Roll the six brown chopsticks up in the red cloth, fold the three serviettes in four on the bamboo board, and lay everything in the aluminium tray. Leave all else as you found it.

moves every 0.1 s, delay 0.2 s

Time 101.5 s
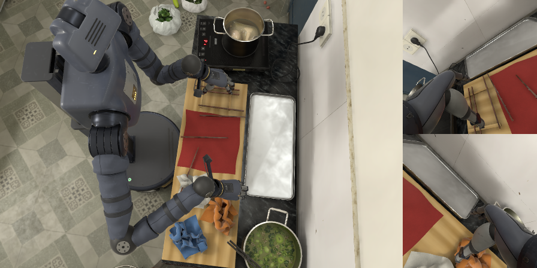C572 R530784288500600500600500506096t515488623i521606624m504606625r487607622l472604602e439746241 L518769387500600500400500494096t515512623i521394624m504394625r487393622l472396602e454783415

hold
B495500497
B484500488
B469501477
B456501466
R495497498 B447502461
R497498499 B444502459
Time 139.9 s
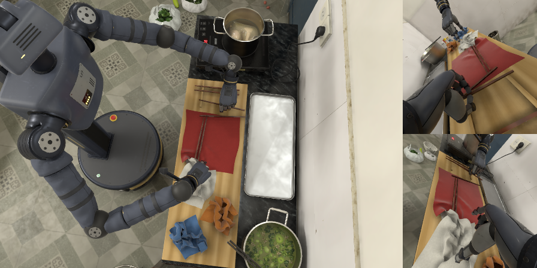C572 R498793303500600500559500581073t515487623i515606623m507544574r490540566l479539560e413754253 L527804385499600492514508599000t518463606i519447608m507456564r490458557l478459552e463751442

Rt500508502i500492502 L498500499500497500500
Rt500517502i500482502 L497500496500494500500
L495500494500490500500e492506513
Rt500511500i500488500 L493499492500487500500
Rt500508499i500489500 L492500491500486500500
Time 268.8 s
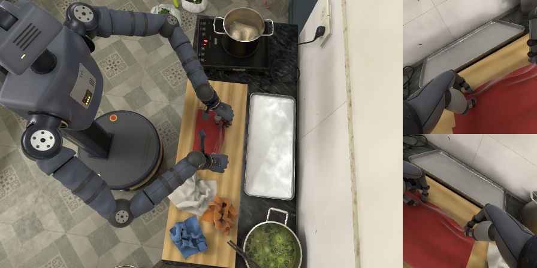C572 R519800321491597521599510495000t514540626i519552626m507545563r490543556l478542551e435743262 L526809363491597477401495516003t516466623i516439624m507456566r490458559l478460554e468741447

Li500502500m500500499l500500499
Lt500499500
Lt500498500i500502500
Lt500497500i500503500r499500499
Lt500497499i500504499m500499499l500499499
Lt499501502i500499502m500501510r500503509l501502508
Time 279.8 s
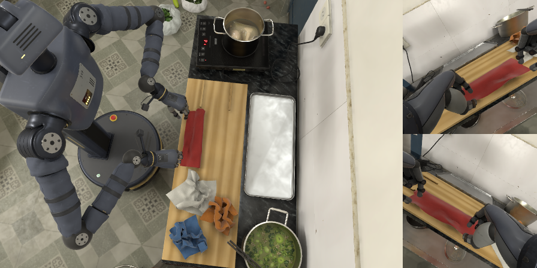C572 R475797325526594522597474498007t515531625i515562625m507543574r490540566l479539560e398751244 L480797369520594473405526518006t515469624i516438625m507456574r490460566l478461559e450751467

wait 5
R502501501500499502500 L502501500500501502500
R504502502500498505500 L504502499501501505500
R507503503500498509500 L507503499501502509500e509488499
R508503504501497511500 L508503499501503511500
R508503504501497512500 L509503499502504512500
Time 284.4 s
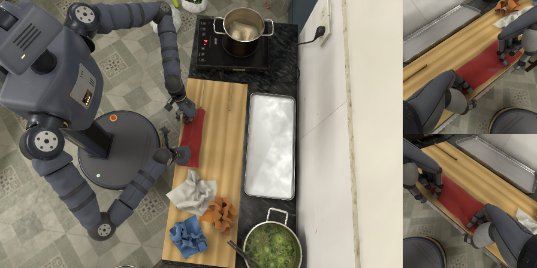C572 R476807332470592525595527513007t515531625i515562626m507543574r490540566l479539560e419748251 L479807368466592481409473533006t515469624i516438625m507456574r490460566l478461559e459741464

R493500501 L492500500
R494501500 L493501500
R496501500 L495501501
R498500500
hold
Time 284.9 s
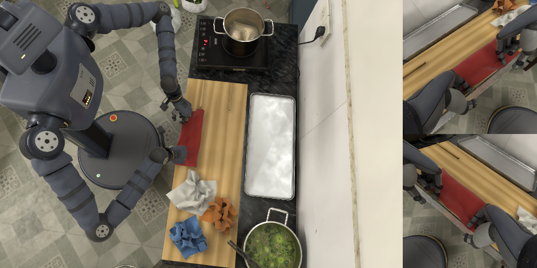C572 R472807332470592525595527513007t515531625i515562626m507543574r490540566l479539560e417748250 L475807368466592481409473533006t515469624i516438625m507456574r490460566l478461559e458742465

hold
R499498500 L499497500
R498495500 L498494500
R497491501 L497491500
R496489501 L497489500
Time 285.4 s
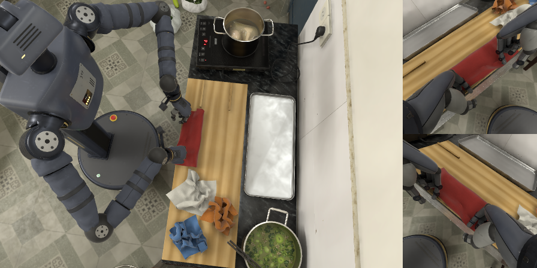C572 R471807332470592525595527513007t515531625i515562625m507543574r490540566l479539560e417748250 L474807369466592481409473533006t515469624i516438625m507456574r490460566l478461559e457742465

R496491500 L498490500
R497494500 L498493500e502494501
L499496500
R500499500
hold
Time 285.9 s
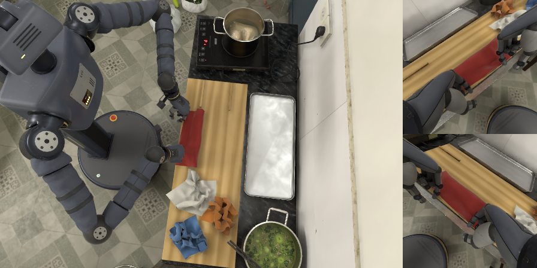C572 R469803333470592525595527513007t515531625i515562625m507543574r490540566l479539560e416746249 L473802369466592481409473533006t515469624i516438625m507456574r490460566l478461559e458740466

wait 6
Lt500501500i500498501m499500501
Lt500509501i500488502m499500507r500500503l501501501
Lt500524502i500477502m498488532r500501521l502504511
Lt500533501i501466500m498459548r498478548l500493536
Lt500533498i504469497m498446540r496446551l495462547
Lt500522496i505480496m499454518r498435532l491434530
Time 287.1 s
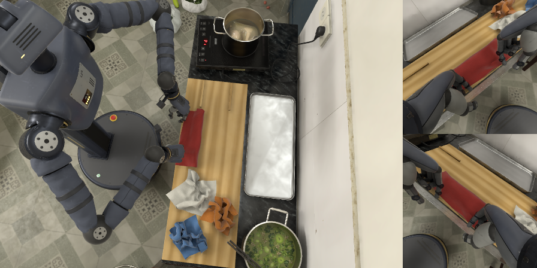C572 R469802333470592525595527513007t515531625i515562625m507543574r490540566l479539560e416746249 L473802369466592481409473533014t515473625i516431627m506457579r490461568l479461560e458740466

Li502492498m500473503r500459508l493449509
Li502496499m500487500r501483498l499474495
Lr500492498l500490495
Lt500499500i501500500m500500499r500496499l500496498
R500498495500500499500 Lt500486501i501509501m500510499r500509500l499511503
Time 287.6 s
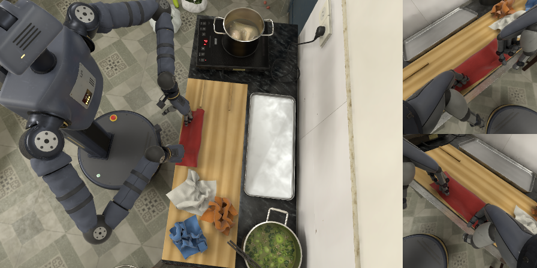C572 R469802333470592525595527513007t515531625i515562625m507543574r490540566l479539560e416746249 L473802369466592481409473533096t515511623i520396625m504398626r487400623l472404607e458740466

R500496487499500497500 Lt500483502i500511501m500512500r500512500l500509504
R499494477499500494500 Lt500484501i500513500m500513500r500512500
R498491468499499491500 Lt500487500i500512500m500513500r500512500l500507501
R498490463498499490500 Lt500495500i500512500m500512500r500512500
R499489462498499489500 Lt500494500i500505500m500505500r500505500
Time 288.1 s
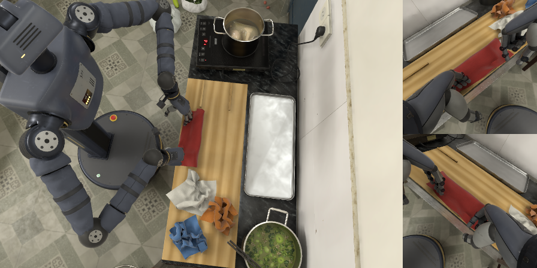C572 R470801329473593524596524513007t515531625i515562625m507543574r490540566l479539560e412744245 L473802369466592481409473533078t515498624i521405625m504405625r488405622l472409608e458740466

R499490462498500490500 L501500499501499499500i500505500m500505500r500505500l500502500
R499490461498500490500 L504499496501499498500i500501500m501500500
R499490462498499489500 L508497493502498495500t501493500i500504500m500502500
R499490462498499490500 L511496491504496493500t500499500i500501500
R499490462498500490500 L512496489505496492500t500494499i500505500m500503500
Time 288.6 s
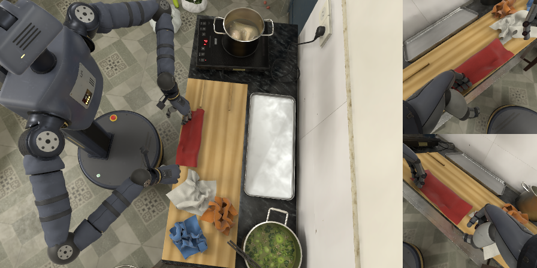C572 R470795306493598520599504514007t515531625i515562625m507543574r490540566l479539560e395732234 L473802368467593482409474532054t515487625i521418625m504418625r488418622l472417609e459740465

R500490461498500490500 L513497488505496492500t500503500i500501500m500501500
R499492467499499491500 L512497489505496492500
R499494475499499493500 L512496489505496492500i500498500
R500496485499500496500 L513497488505496492500
R500498494 L514498487505496493500
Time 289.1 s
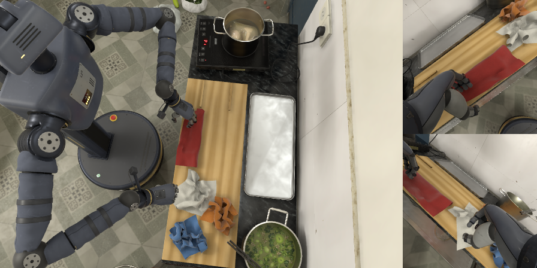C572 R470790286511598517598486515007t515531625i515562625m507543574r490540566l479539560e380718230 L481800363481598488404485523049t515485624i521421625m504420625r488419622l472417609e463742456

R500500499 L515500486504496494500e509499476
L516501484504497495500
L517502483503497495500
L518503483503496495500
L516503485503497496500
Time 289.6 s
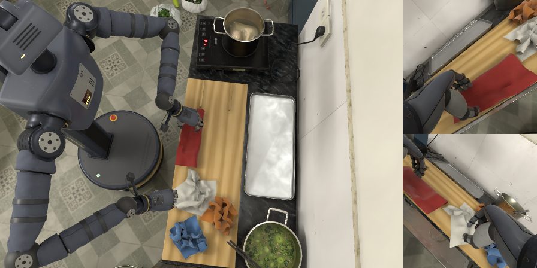C572 R470789282515598516597483515007t515531625i515562625m507543574r490540566l479539560e377716230 L489800356494600496401495515052t515486625i521420625m504419625r488419622l472417609e468742443

L512502488502498497500
L508501493
hold
hold
hold
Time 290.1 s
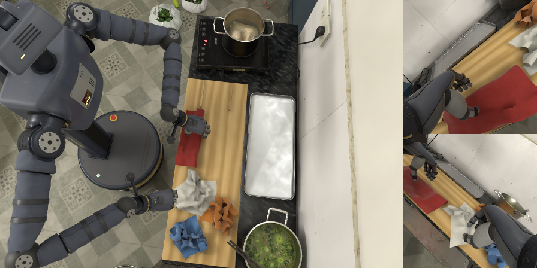C572 R470789282515598516597483515007t515531625i515562625m507543574r490540566l479539560e377716230 L497801349500600500401500511052t515486625i521420625m504419625r488419622l472417609e470743432

hold
hold
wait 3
L500502500
L500505500
L501508500
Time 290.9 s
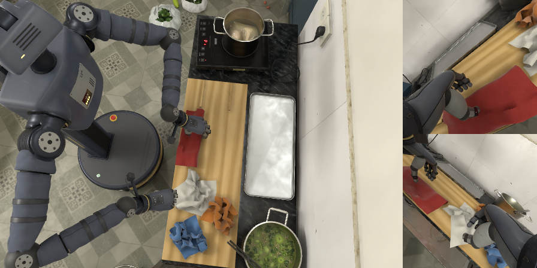C572 R470789282515598516597483515007t515531625i515562625m507543574r490540566l479539560e377716230 L497801349500600500401500511052t515486625i521420625m504419625r488419622l472417609e470743432

L501510500
L501511500e500501498
L501511500
L501508500
L501506500
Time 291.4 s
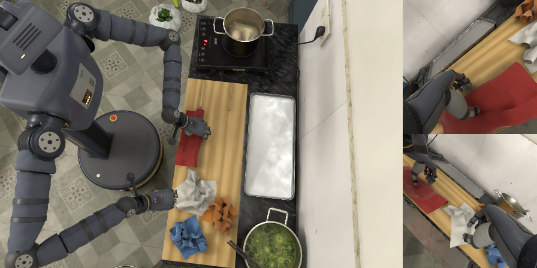C572 R470789282515598516597483515007t515531625i515562625m507543574r490540566l479539560e377716230 L497806349500600500401500510052t515486625i521420625m504419625r488419622l472417609e469745432

L500503500
hold
hold
L500500500
Lt500496500i500504500m500504500r500504500l500504500
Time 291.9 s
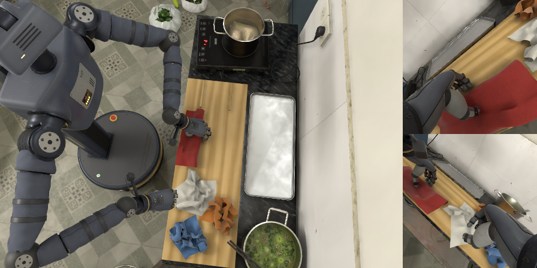C572 R470789282515598516597483515007t515531625i515562625m507543574r490540566l479539560e377716230 L498808349500600500401500511052t515486625i521420625m504419625r488419622l472417609e468746432

Lt500488500i500512500m500512500r500512500l500512500
Lt500488500i500512500m500512500r500512500l500512500
Lt500489500i500512500m500512500r500512500l500512500
Lt500490500i500506500m500505500r500506500l500505500
Lt500495500i500506500m500505500r500506500l501505500
Lt500497499r500505500l501505500
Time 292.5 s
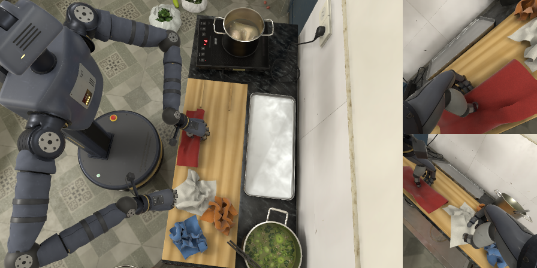C572 R470789282515598516597483515007t515531625i515562625m507543574r490540566l479539560e377716230 L498808348500600500401500511029t515476625i521432626m504432626r488434622l472431609e468746432

Lt501493498i500506499m500503499r500506500l500507500
Lt501488497i500507498m500504499r500505499
Lm500503499
hold
hold
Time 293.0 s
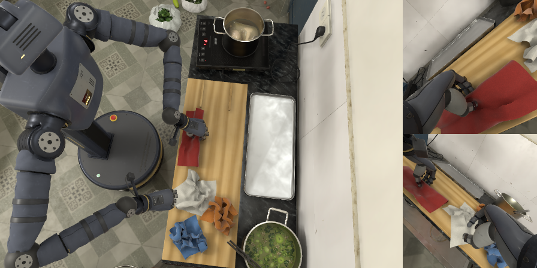C572 R470789282515598516597483515007t515531625i515562625m507543574r490540566l479539560e377716230 L497807348500600499401500511020t515472624i521437625m504437625r487440622l472439609e469745432

Lt501491498i500504499r500501500
hold
Ll500501500
Lr500501500
Lm500501500
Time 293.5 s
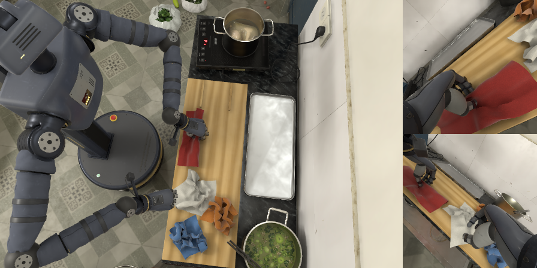C572 R470789282515598516597483515007t515531625i515562625m507543574r490540566l479539560e377716230 L497807348500600499401500511017t515470624i521439625m504438625r487441621l472440609e469745432

hold
Lr500502500
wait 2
Li500503499
Lm500501499
hold
Lm500501500
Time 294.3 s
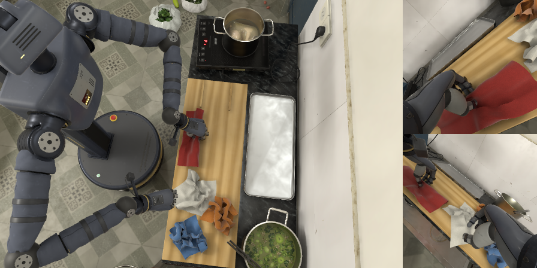C572 R470789282515598516597483515007t515531625i515562625m507543574r490540566l479539560e377716230 L497807348500600500401500511016t515470624i521440625m504438625r487442622l472441609e469745432

hold
hold
hold
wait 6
L500503501
L500502501
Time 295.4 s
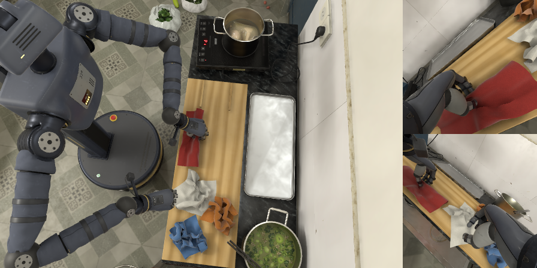C572 R470789282515598516597483515007t515531625i515562625m507543574r490540566l479539560e377716230 L497807348500600500401500511016t515470624i521440625m504438625r487442622l472441609e469745432

hold
L501501501i499503500
L501500501
Lt500493498l501501500
L500499500i500504499m500502500
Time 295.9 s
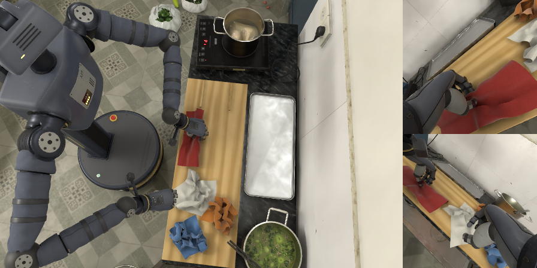C572 R470789282515598516597483515007t515531625i515562625m507543574r490540566l479539560e377716230 L497807348500600500401500511014t516468624i521440625m504439625r487442622l472441609e469745432

L500498500r500502500
L500498500t500494499
L500498500l500501500
L500497500
L500496500r500501500l500501500
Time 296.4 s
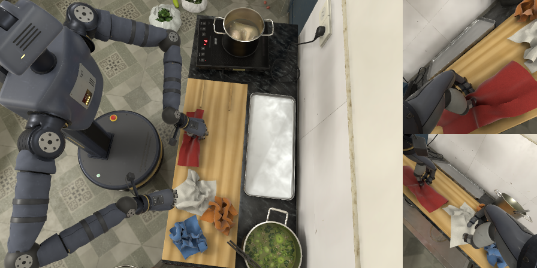C572 R470789282515598516597483515007t515531625i515562625m507543574r490540566l479539560e377716230 L497807348500600500401500511010t515465623i521441625m504440625r487444622l473442609e469745432

L500495500t500496499i500503499m500501499r500501500l500501500
L500494500t500495499i500503499m500502499
L501494500r500501500
L501494500
L500495501i500502500r500501500l500501500
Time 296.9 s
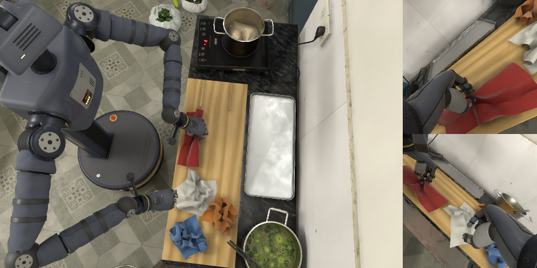C572 R470789282515598516597483515007t515531625i515562625m507543574r490540566l479539560e377716230 L497804348500600500401500511005t516462623i521443624m504441624r487445622l473443609e469744432

L499496501
L500497500t500497499i500503499m500501500r500501500
Li500503499l500501500
Lm500502500
hold
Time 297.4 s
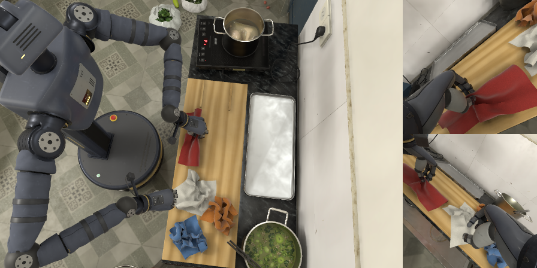C572 R470789282515598516597483515007t515531625i515562625m507543574r490540566l479539560e377716230 L498802349500600500401500511003t516461623i521444625m504442624r487446622l473444609e470743432

Lr500501500
hold
hold
hold
hold
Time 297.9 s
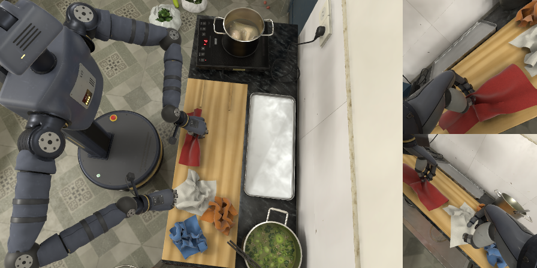C572 R470789282515598516597483515007t515531625i515562625m507543574r490540566l479539560e377716230 L498802348500600500401500511002t516461623i521444625m504443625r487447622l472445609e470743432

hold
hold
L500499500
L500498500
L500496500
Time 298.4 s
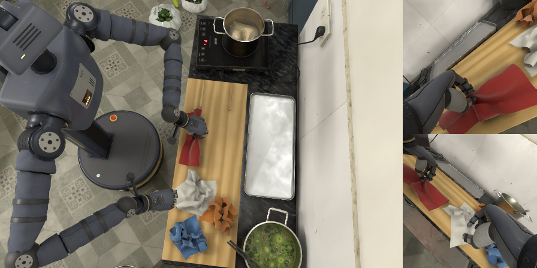C572 R470789282515598516597483515007t515531625i515562625m507543574r490540566l479539560e377716230 L498802348500600500401500511002t516461623i521444625m504443625r487447622l472445609e470743432

L500495501
L500494501
L499494500
L499494500
L500494500
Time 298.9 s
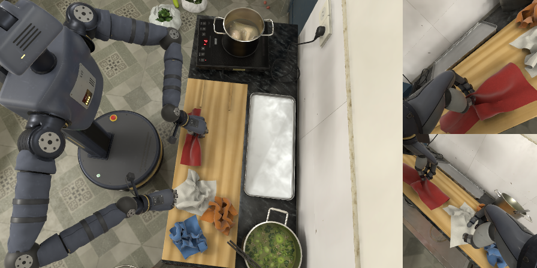C572 R470789282515598516597483515007t515531625i515562625m507543574r490540566l479539560e377716230 L498800349500600500401500511002t516461623i521444625m504443625r487447622l472445609e470743432

L501494500
L500494500
L500494500
L500495500
L500496500
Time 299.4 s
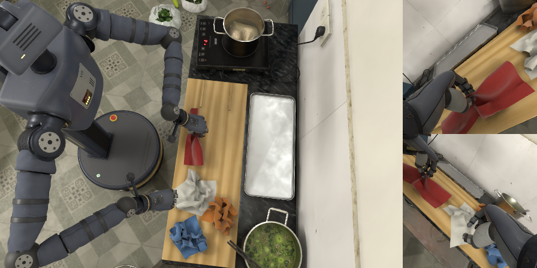C572 R470789282515598516597483515007t515531625i515562625m507543574r490540566l479539560e377716230 L498797348500600500401500510002t516460623i521444625m504443625r487447622l472445609e470742433

L500497500
hold
hold
hold
hold
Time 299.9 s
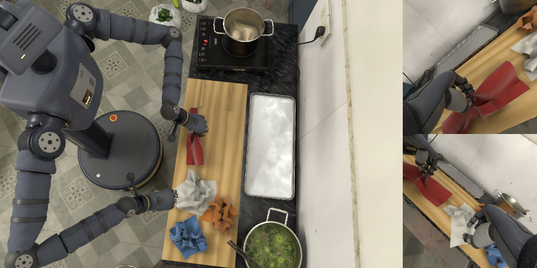C572 R470789282515598516597483515007t515531625i515562625m507543574r490540566l479539560e377716230 L498795348500600500401500511002t516460623i521444625m504443625r487447622l472445609e471741433

hold
hold
hold
hold
hold
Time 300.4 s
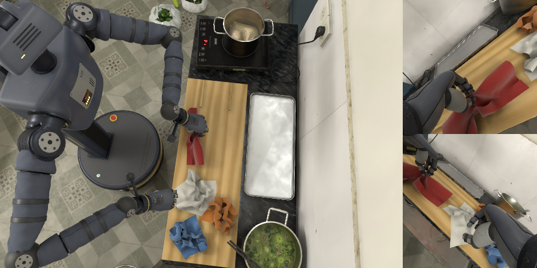C572 R470789282515598516597483515007t515531625i515562625m507543574r490540566l479539560e377716230 L498795348500600500401500511002t516460623i521444625m504443625r487447622l472445609e471741433

hold
hold
hold
hold
hold
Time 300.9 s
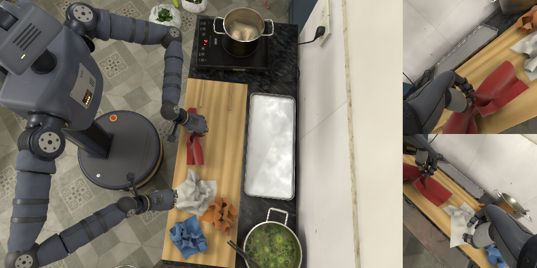C572 R470789282515598516597483515007t515531625i515562625m507543574r490540566l479539560e377716230 L498795348500600500401500511002t516460623i521444625m504443625r487447622l472445609e471741433

hold
hold
hold
hold
hold
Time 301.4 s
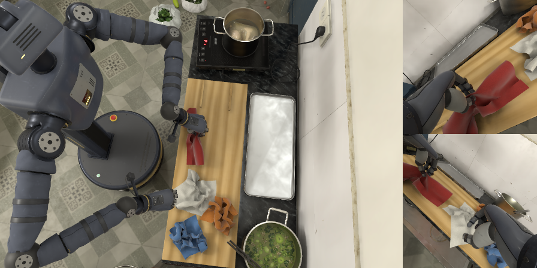C572 R470789282515598516597483515007t515531625i515562625m507543574r490540566l479539560e377716230 L498795348500600500401500511002t516460623i521444625m504443625r487447622l472445609e471741433

L500499501
L501498501500501500500
L502496501500502500500
L503495501500503500500e503493503
L503496502500504500500
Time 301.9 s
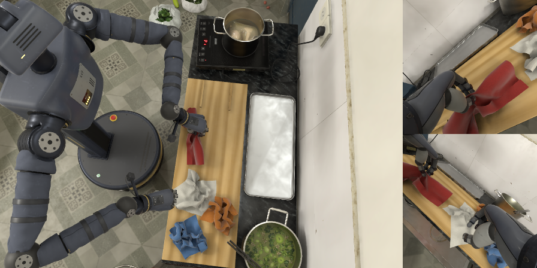C572 R470789282515598516597483515007t515531625i515562625m507543574r490540566l479539560e377716230 L498795349500600500401500511002t516460623i521444625m504443625r487447622l472445609e471741433

L502496502500504500500
L502496502500503500500
L503495501500503500500
L503495501500503500500
L503496502500503500500
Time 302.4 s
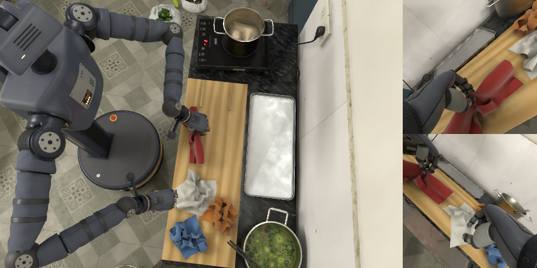C572 R470789282515598516597483515007t515531625i515562625m507543574r490540566l479539560e377716230 L499793349500600500401500517002t516460623i521444625m504443625r487447622l472445609e472738435

L503496502500503500500
L503495502500503500500
L503495502500503500500
L503496502500503500500
L503496501500503500500
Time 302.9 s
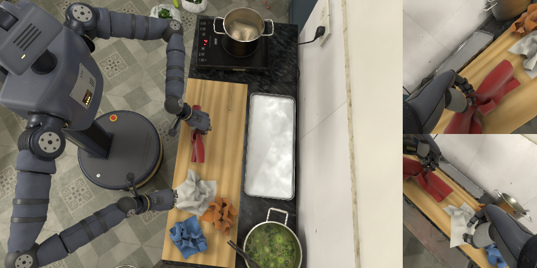C572 R470789282515598516597483515007t515531625i515562625m507543574r490540566l479539560e377716230 L501791350500600500403500523002t516460623i521444625m504443625r487447622l472445609e472736437

L503496501500504500500
L503496501500504500500
L502495502500503500500
L503495502500503500500
L503496502500503500500
